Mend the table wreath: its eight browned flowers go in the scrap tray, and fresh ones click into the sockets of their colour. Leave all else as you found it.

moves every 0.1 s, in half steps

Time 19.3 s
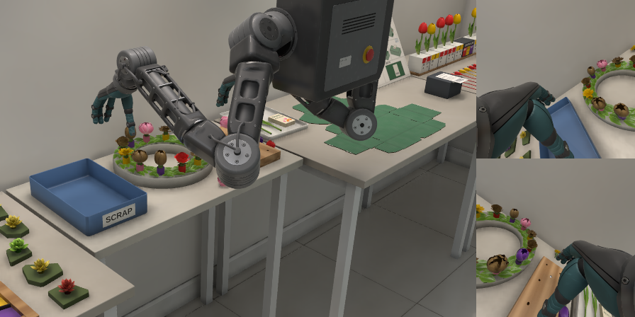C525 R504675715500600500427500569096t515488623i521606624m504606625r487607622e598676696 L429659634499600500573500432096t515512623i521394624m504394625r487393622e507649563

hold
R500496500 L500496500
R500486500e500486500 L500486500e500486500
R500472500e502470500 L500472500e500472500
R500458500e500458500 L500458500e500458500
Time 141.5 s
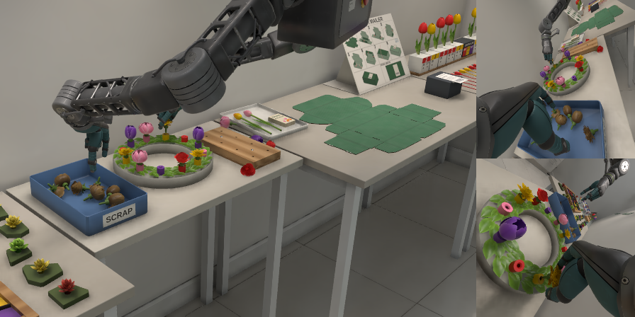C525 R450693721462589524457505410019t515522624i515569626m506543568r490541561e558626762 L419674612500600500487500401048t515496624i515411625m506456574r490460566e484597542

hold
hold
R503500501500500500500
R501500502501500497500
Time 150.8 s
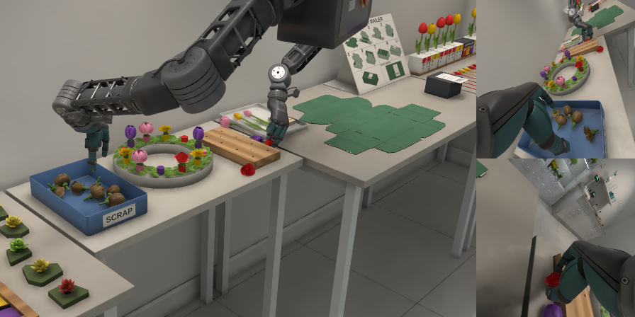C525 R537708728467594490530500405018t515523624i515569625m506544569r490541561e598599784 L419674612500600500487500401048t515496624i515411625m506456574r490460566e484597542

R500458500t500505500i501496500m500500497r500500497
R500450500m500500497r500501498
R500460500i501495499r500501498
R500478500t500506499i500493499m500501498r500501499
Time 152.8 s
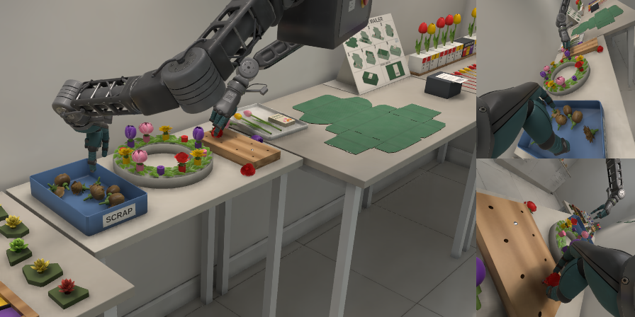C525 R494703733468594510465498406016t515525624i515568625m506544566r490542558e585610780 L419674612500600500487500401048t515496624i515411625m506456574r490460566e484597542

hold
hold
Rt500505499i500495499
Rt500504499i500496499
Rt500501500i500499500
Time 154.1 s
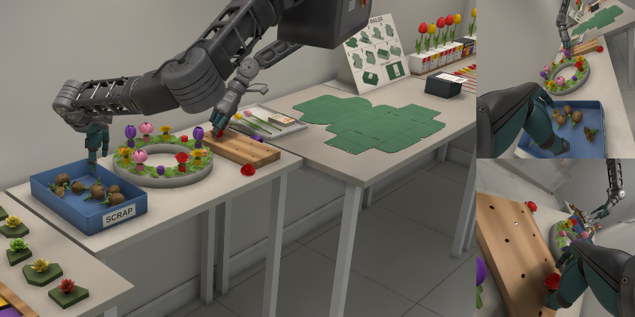C525 R494703733468594510465498406040t515509624i515585625m506544573r490540565e585610780 L419674612500600500487500401048t515496624i515411625m506456574r490460566e484597542

R500498500
R500496500m500500501
R500490500
R500476500504494498500
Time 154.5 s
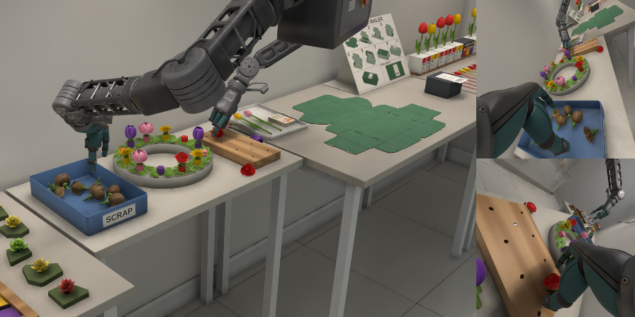C525 R494701733468594510465498406040t515509624i515585625m506544574r490541566e586609781 L419674612500600500487500401048t515496624i515411625m506456574r490460566e484597542

R500464500508488498500
R497470499512478497500
R499484498517470494500
R498494496520464495500
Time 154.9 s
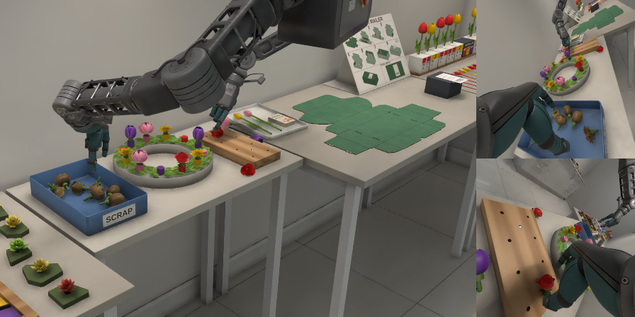C525 R494696734469594514481509402040t515509624i515585625m506544574r490541566e584607782 L419674612500600500487500401048t515496624i515411625m506456574r490460566e484597542

R501496497522464494500
R501496497520464495500
R502496499520466495500
R504496498522466494500
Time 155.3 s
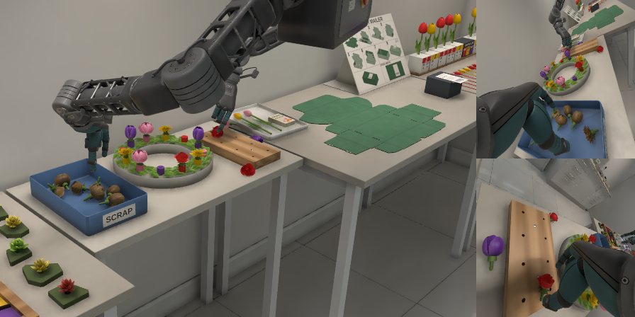C525 R494696734468593520506523403040t515509624i515585625m506544574r490541566e578607783 L419674612500600500487500401048t515496624i515411625m506456574r490460566e484597542

R504496498522466494500
R505498496522464494500
R505500497520464495500
R505500496520464495500
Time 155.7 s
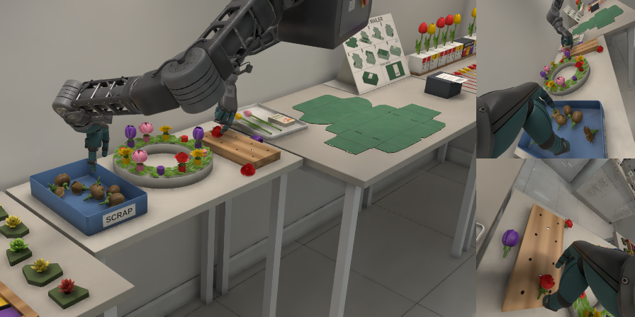C525 R495695733465590525530536412040t515509624i515585625m506544574r490541566e573608782 L419674612500600500487500401048t515496624i515411625m506456574r490459566e484597542

R505500497521466492500
R504498498522466494500
R505500497522466494500
R505500497520464495500
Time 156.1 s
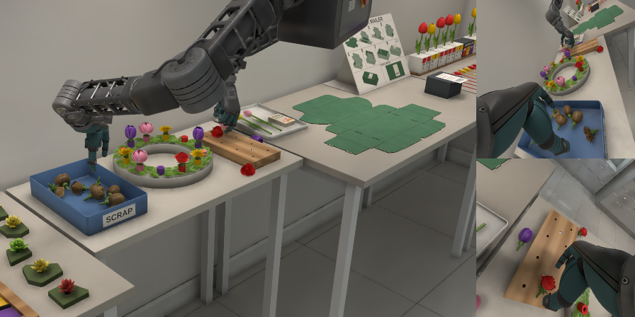C525 R496695733462588529552546428040t515509624i515585625m506544574r490541566e567608781 L419674612500600500487500401048t515496624i515411625m506456574r490459566e484597542

R505500497520464495500
R506500499522466494500
R506500499522466494500
R505500497522466494500
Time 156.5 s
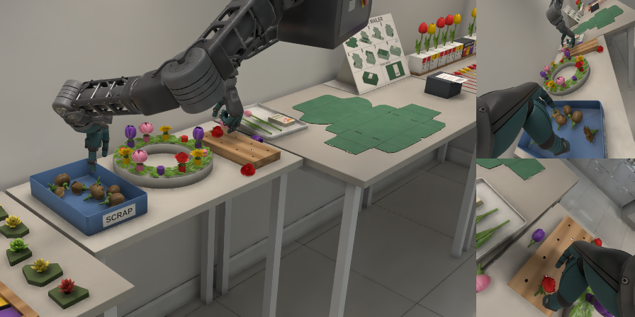C525 R497695733458585532569553450040t515509624i515585625m506544574r490541566e562609780 L419674612500600500487500401048t515496624i515411625m506456574r490459566e484597542

R505498497520464495500
R506498499520464495500e471498494
R506500499522466494500
R506500499522466494500
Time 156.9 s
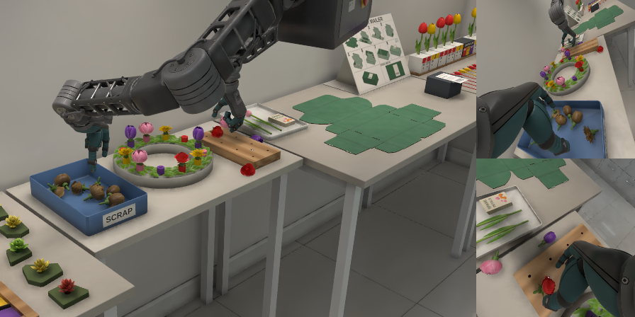C525 R498695733453582533580555477040t515509624i515585625m506544574r490541566e557609779 L419674612500600500487500401048t515496624i515411625m506456574r490460566e484597542

R505500497522466494500
R506498499520466495500
R506500499520466495500
R506500499522464494500
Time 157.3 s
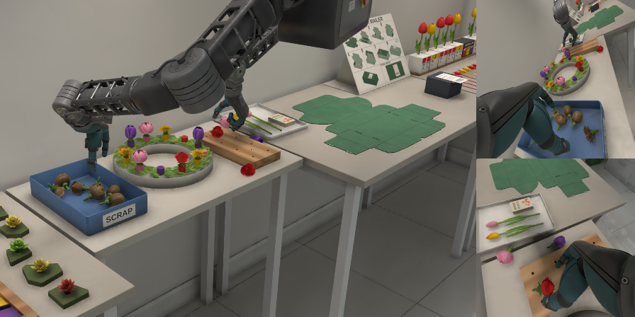C525 R499694732448579532584554504040t515509624i515585625m506544574r490541566e552609777 L419674612500600500487500401048t515496624i515411625m506456574r490460566e484597542

R506500499522464494500
R505500497522466494500
R504500500520466495500
R504500500520466495500
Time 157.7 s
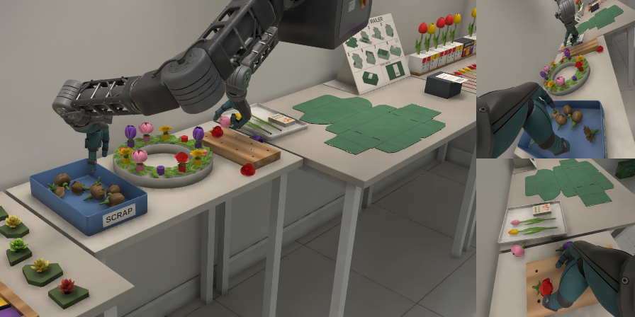C525 R500694732443577529582548533040t515509624i515585625m506544574r490541566e548610775 L419674612500600500487500401048t515496624i515411625m506456574r490460566e484597542

R506502499520464495500
R506504499522464494500
R504504500522466494500
R503504501522466494500
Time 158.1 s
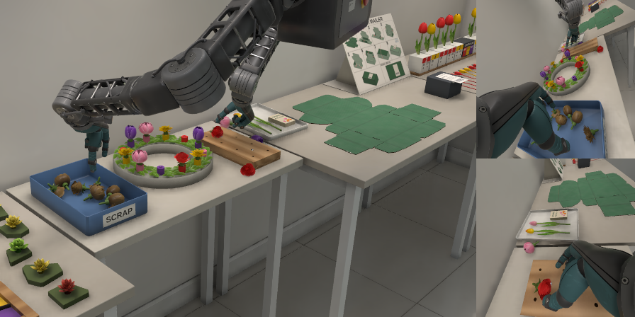C525 R501695732439575526572538558040t515509624i515585625m506544574r490541566e545610773 L419674612500600500487500401048t515496624i515411625m506456574r490460566e484597542

R501504502520466495500
R501506502520464495500
R501506502522464494500
R500506500522464494500
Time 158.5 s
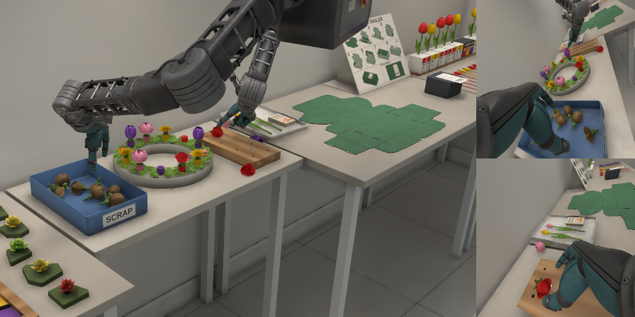C525 R501696732436574521556526579040t515509624i515585625m506544574r490541566e541609771 L420674612500600500487500401048t515496624i515411625m506456574r490459566e484597542

R500504500520468495500
R501502502513480498500
hold
hold
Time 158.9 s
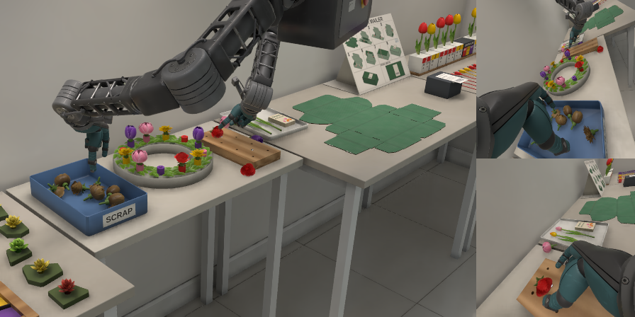C525 R501696732434573519546519587040t515509624i515585625m506544574r490541566e539609770 L419674612500600500487500401048t515496624i515411625m506456574r490459566e484597542

hold
hold
R497496499495510494500
R493490499490522489500
R488488497487528486500
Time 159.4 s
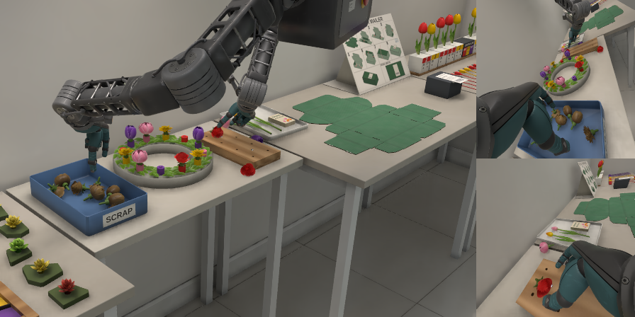C525 R500695732440577521555520581040t515509624i515585625m506544574r490541566e539609771 L419674612500600500487500401048t515496624i515411625m506456574r490460566e484597542

R487490495487530486500
R487490495487530486500
R488490497487528486500
R486492498487528486500
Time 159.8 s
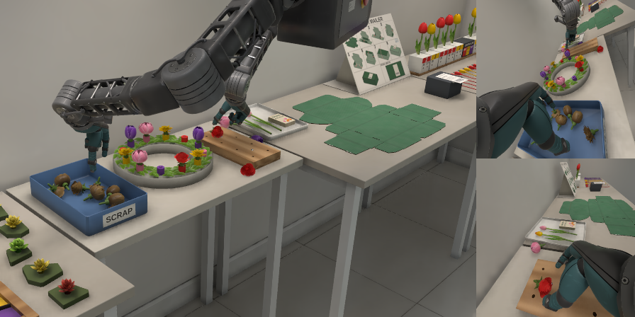C525 R498694731452584525572521566040t515509624i515585625m506544574r490541566e538609770 L419674612500600500487500401048t515496624i515411625m506456574r490460566e484597542

R487496500487528486500
R490502498485528487500
R496508500488526488500
R498506501492518493500
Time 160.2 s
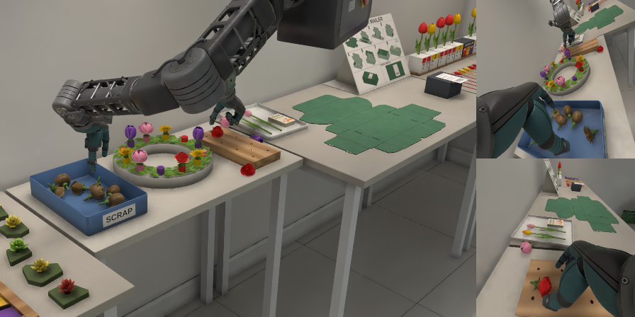C525 R497694731465590525584519550040t515509624i515585625m506544574r490541566e538609769 L419674612500600500487500401048t515496624i515411625m506456574r490460566e484597542

hold
hold
hold
R495506498507496492500t500503500i500497500
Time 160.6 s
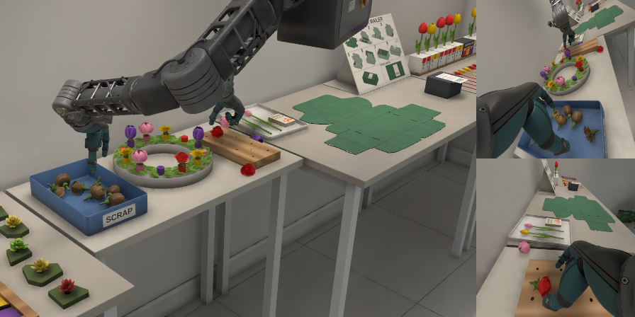C525 R497694731466591525585519549040t515509624i515585625m506544574r490541566e538610769 L420674612500600500487500401048t515496624i515411625m506456574r490459566e484597542

R488510497514494482500t500507500i500493500m500500498r500500498e457498467
R484510494518492478500t500503500i500498500m499500500r500499500e440492456
R484510499517492480500t500507500i500494500m500500498r500500498e441488457
R488524508512496488500t500499500i500501500m500500501r500500501e456492466
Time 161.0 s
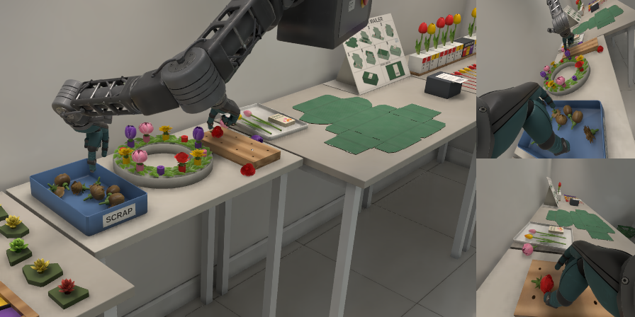C525 R494697731476591534584501554031t515515624i515579625m506544573r490540565e529609762 L419674612500600500487500401048t515496624i515411625m506456574r490459566e484597542

R489536514e475498477
R490536516e493504486 L500500500
R494526510
R496514506
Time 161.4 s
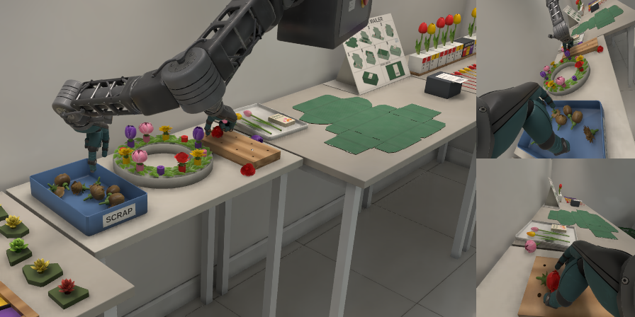C525 R492703734477591535584500554035t515513624i515581625m506544574r490540566e526609758 L419674612500600500487500401048t515496624i515411625m506456574r490460566e484597542

hold
hold
R502500499
hold
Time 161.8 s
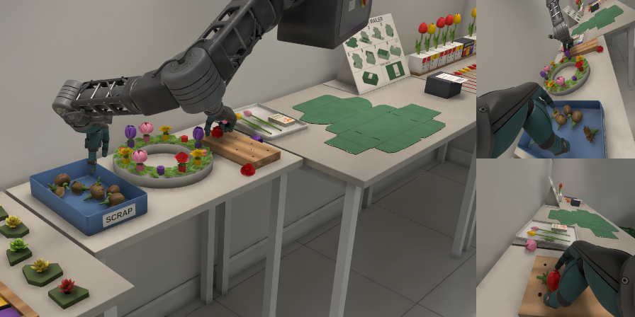C525 R492704734477591535584500554035t515513624i515581625m506544574r490540566e526609758 L419674612500600500487500401048t515496624i515411625m506456574r490460566e484597542

hold
Rt500506500i500494500
Rt500502500i500498500
Rt500507500i500494500m500500498r500500498
Rt500509500i500495500m500500501r500500501
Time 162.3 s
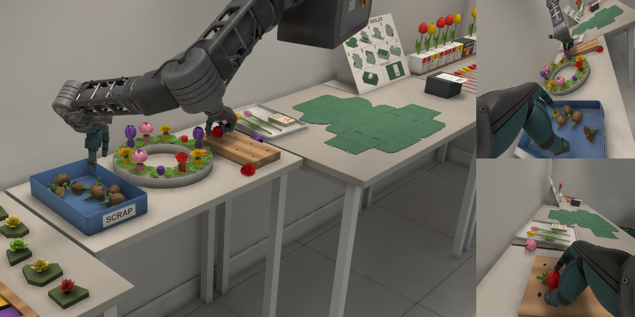C525 R492704734477591535584500554029t515516624i515577625m506544574r490540566e526609758 L419674612500600500487500401048t515496624i515411625m506456574r490460566e484597542

Rt500504500i500495500m500500501r500500501
Rt500499500i500497500m500500501r500500501
Rt500503499i501493499m500500498r500500498
Rt501505499m500500497r500500497
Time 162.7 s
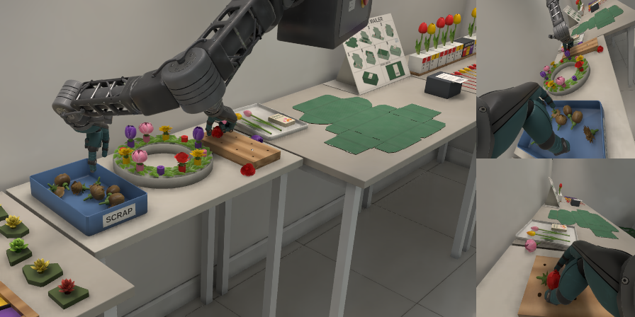C525 R493704734477591535584500554026t515518624i515574626m506544574r490540566e526609758 L419674612500600500487500401048t515496624i515411625m506456574r490459566e484597542

Rt501508499i501493499m500500497r500500497
R500494500m500500497r500500497
R500486500t500507499m500500497r500500497
R498472501m500500497r500500497
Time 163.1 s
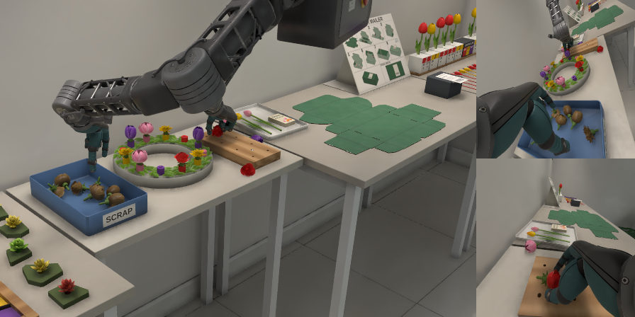C525 R493703734477591535584500554024t515520624i515573625m506544570r490540562e526609759 L419674612500600500487500401048t515496624i515411625m506456574r490459566e484597542

R498462501m500500497r500501497
R498454501e489470519
R500454500m500501498e482464518
R499468498e485472510
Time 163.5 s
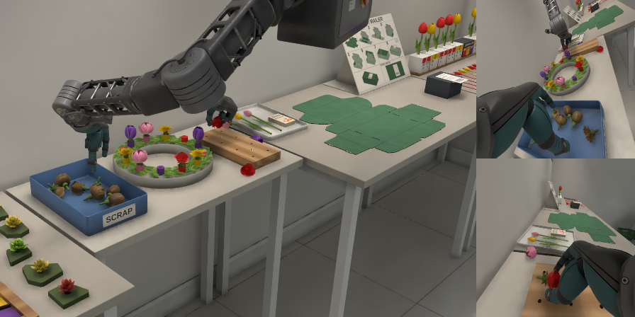C525 R492694734477591535584500554023t515520624i515573625m506544566r490541559e524603762 L419674612500600500487500401048t515496624i515411625m506456574r490460566e484597542

hold
hold
hold
hold
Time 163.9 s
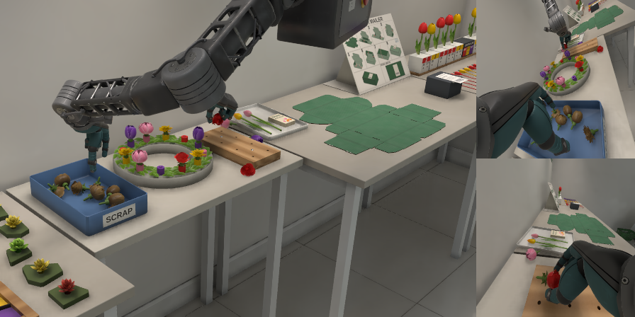C525 R492693734477591535584500554023t515520624i516573625m506545566r490541559e523602763 L419674612500600500487500401048t515496624i515411625m506456574r490459566e484597542

R500492500494512505500
R501482502486524513500
R500478504484532517500
R501478502484532517500
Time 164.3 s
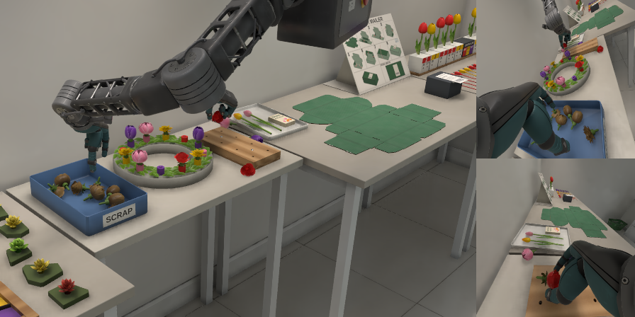C525 R492690734475592532590510542023t515520624i516573625m506545566r490541559e527601767 L419674612500600500487500401048t515496624i515411625m506456574r490460566e484597542

R499480498481532516500
R497480499481532516500
R495480498484534517500
R492482493484534517500
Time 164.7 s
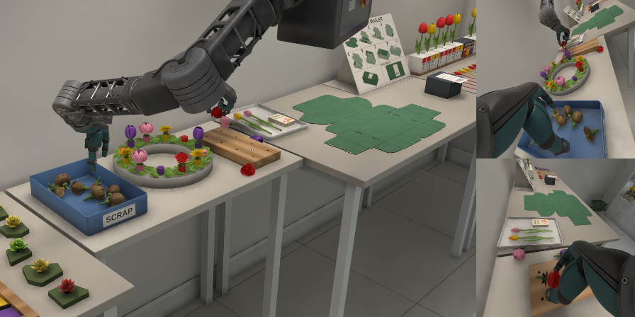C525 R492686734472592526595524519023t515520624i516573625m506545566r490541559e533599774 L419674612500600500487500401048t515496624i515411625m506456574r490459566e484597542

R488486490482532518500
R487490491481532516500
R487492491483532515500
R486492489484532517500
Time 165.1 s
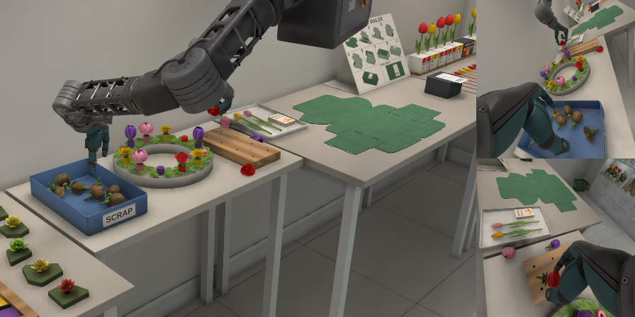C525 R489683731467592522593536493023t515520624i516573625m506545566r490541559e538599777 L419674612500600500487500401048t515496624i515411625m506456574r490460566e484597542

R486494489484532517500
R486494489482532518500
R484496490482532518500
R486496489484532517500
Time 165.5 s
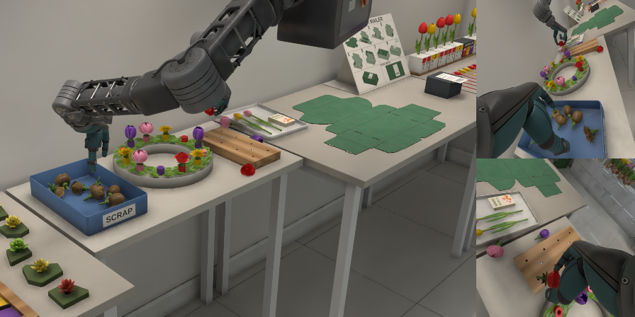C525 R486682729461590520584544468023t515520624i516573625m506545566r490541559e544600780 L419674612500600500487500401048t515496624i515411625m506456574r490459566e484597542

R485498487484532517500t501506500i500493499r500501499
R483498488482532518500
R483500488482532518500
R483500488484532517500
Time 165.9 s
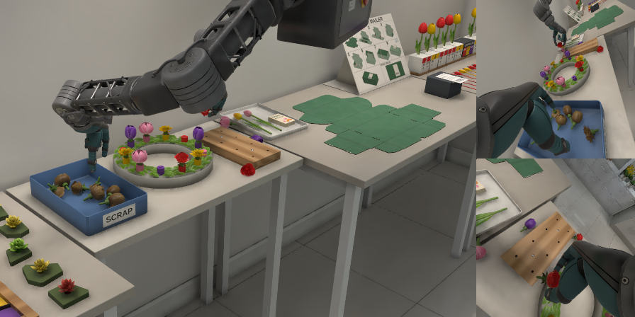C525 R482681727455587519568548445023t516520625i515572625m506545566r490542558e550601782 L419674612500600500487500401048t515496624i515411625m506456574r490459566e484597542

R484500486484530517500
R485500487482530518500
R486500489482532518500
R485502487484532517500
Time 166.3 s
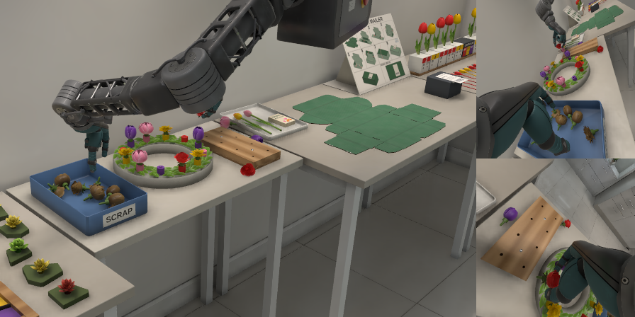C525 R479681724449584520549547426023t516520625i515572625m506545566r490542558e556603783 L419674612500600500487500401048t515496624i515411625m506456574r490460566e484597542

R484502486484532517500
R484502486482532518500
R485504487482532518500
R485504487484532517500
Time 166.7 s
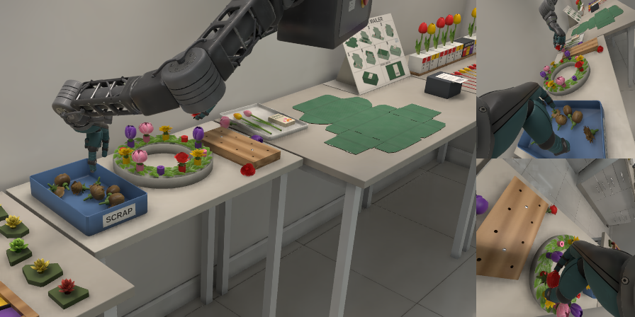C525 R475682721444580522525541412023t516520625i515572625m506545566r490542558e561606782 L419674612500600500487500401048t515496624i515411625m506456574r490459566e484597542

R485504487484532517500
R485504487482532518500
R485504487482532518500
R484506486484532517500
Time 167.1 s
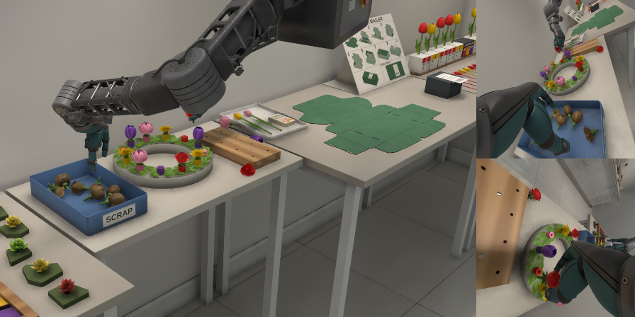C525 R472682719441576526499532405023t516520625i515572625m506545566r490542558e567610780 L419674612500600500487500401048t515496624i515411625m506456574r490460566e484597542

R484506486484532517500
R485510487484532517500
R486512489484532517500
R488514488484532517500
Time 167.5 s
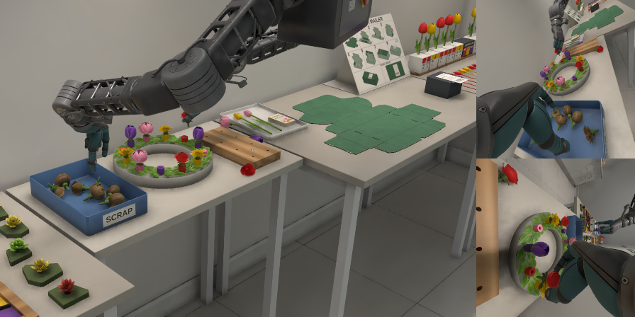C525 R469684717439573531475519405023t516520625i515572625m506545566r490542558e573618773 L419674612500600500487500401048t515496624i515411625m506456574r490459566e484597542

R491518491482532518500
R496522493482532518500
R500522496485532519500
R501520497486530516500
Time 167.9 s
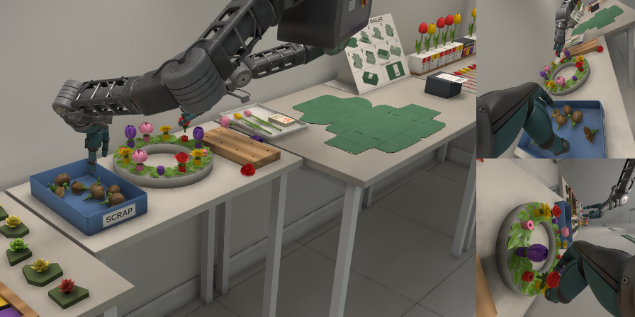C525 R467688716438570536453503412023t516520625i515572625m506545566r490542558e583628761 L419674612500600500487500401048t515496624i515411625m506456574r490459566e484597542

R502514499492520511500
R500506500t499506499i501494499
hold
hold
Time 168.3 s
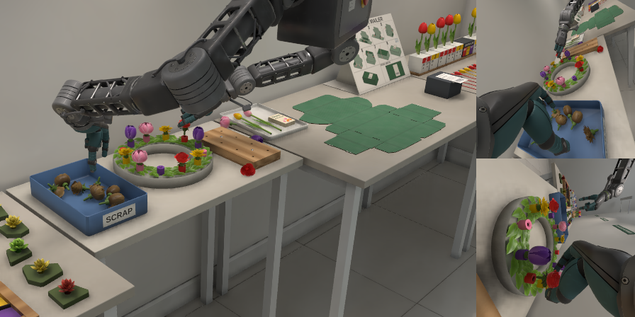C525 R467689716438568539445498417023t515521625i515572625m506545566r490542558e588632753 L419674612500600500487500401048t515496624i515411625m506456574r490460566e484597542

hold
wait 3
R499500498
hold
hold
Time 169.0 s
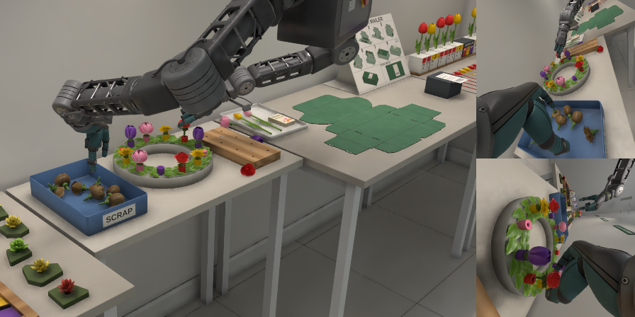C525 R467689715438568539445498416023t515521625i515572625m506545566r490542558e588632753 L419674612500600500487500401048t515496624i515411625m506456574r490459566e484597542

hold
R500498504500500496500
R497500508501500493500
R496504506
R497514504
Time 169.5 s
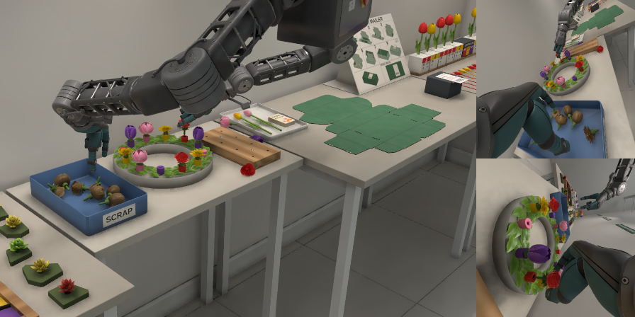C525 R467689717440570539445500417023t515521625i515572625m506545566r490542558e586631755 L419674612500600500487500401048t515496624i515411625m506456574r490459566e484597542

R502518499499500498500
R500520500
R500518500t501506499
R499516498
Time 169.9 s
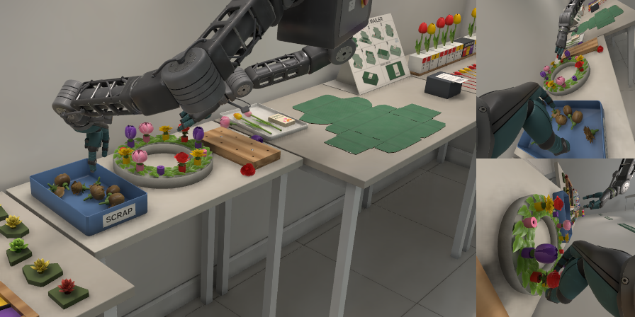C525 R467693717441571539445500417023t515521624i515572625m506545566r490542558e586632754 L419674612500600500487500401048t515496624i515411625m506456574r490460566e484597542

hold
R500504500
Rt501508499
Ri500496500
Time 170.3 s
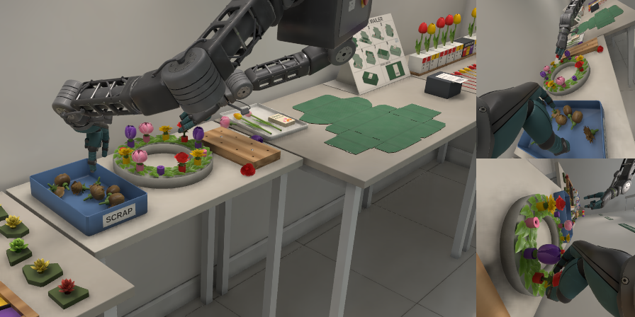C525 R467695716441571539445500417016t516525624i516568625m506545566r490542558e586632753 L419674612500600500487500401048t515496624i515411625m506456574r490459566e484597542

Rt500504499i500496500
Rt500501500i500498500
Rt500499500i500500499
Rt500497500i500503499
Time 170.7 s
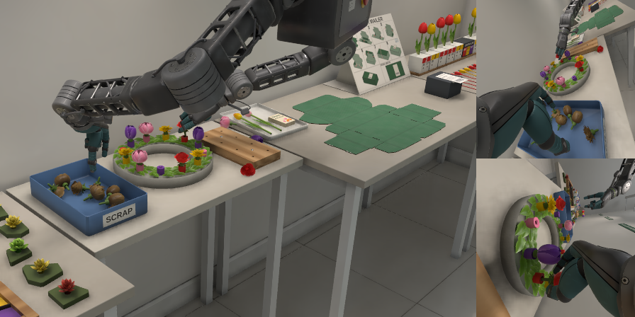C525 R467695716441571539445500417016t516525624i515568625m506545566r490542558e586632753 L419674612500600500487500401048t515496624i515411625m506456574r490459566e484597542

Rt500495500i500505500
Rt500491500i500509500m500500502r500499502
R499498498t500492501i500508501m500499505r500499505
R496500502499500498500t500494501i500506501m500500505r500499505
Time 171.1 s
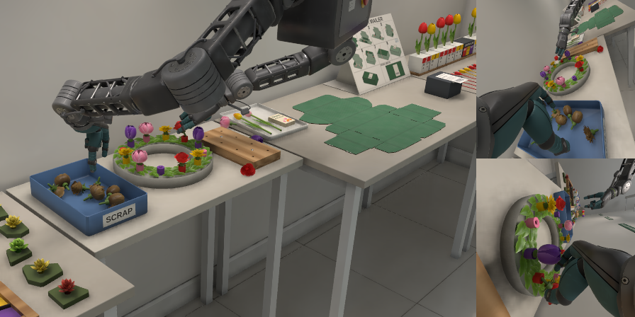C525 R467694716441571539445500417028t516517624i515576625m506544568r490541560e586632753 L419674612500600500487500401048t515496624i515411625m506456574r490459566e484597542

R491502509496500495500t499497500m500499505r500499505
R486504518493500490500m500500504
R483500520492500488500i500501500r500499502
R487506515496500491500t500499500r500500501
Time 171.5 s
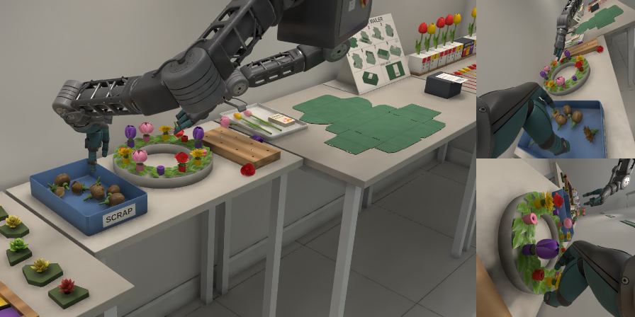C525 R465695719445575536445500416032t515514624i515579626m506544574r490540565e581630758 L419674612500600500487500401048t515496624i515411625m506456574r490460566e484597542

R495516507r500500501
R503522501499500498500
R506520499
R506514499
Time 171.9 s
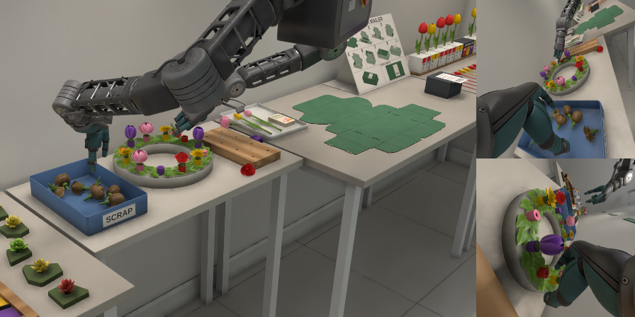C525 R465699720446577536445500416033t515514624i515580626m506544574r490540566e579630758 L419674612500600500487500401048t515496624i515411625m506456574r490459566e484597542

hold
hold
hold
R501500502
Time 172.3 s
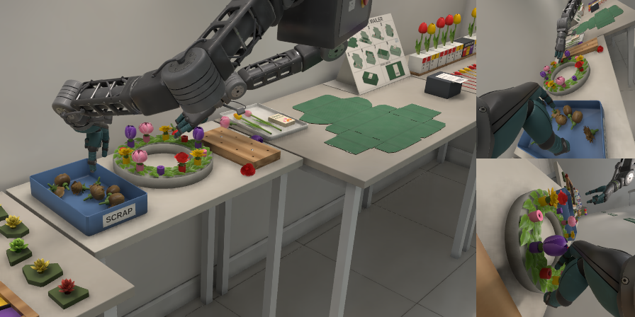C525 R465699719446577536445500417033t515514624i515580626m506544574r490540566e579630758 L419674612500600500487500401048t515496624i515411625m506456574r490459566e484597542

hold
hold
R501500502
hold
hold
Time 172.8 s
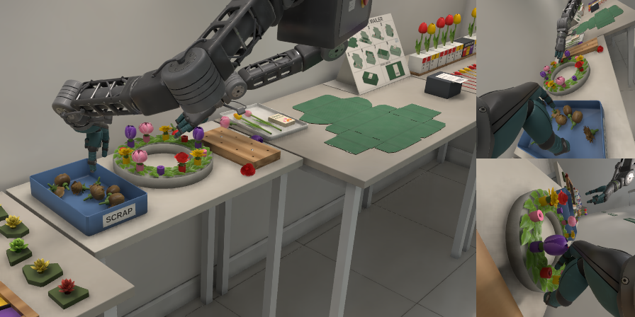C525 R465700720446577536445500417033t515514624i515580626m506544574r490540566e580630758 L419674612500600500487500401048t515496624i515411625m506456574r490459566e484597542

hold
R496484500
R493472499
R494474501
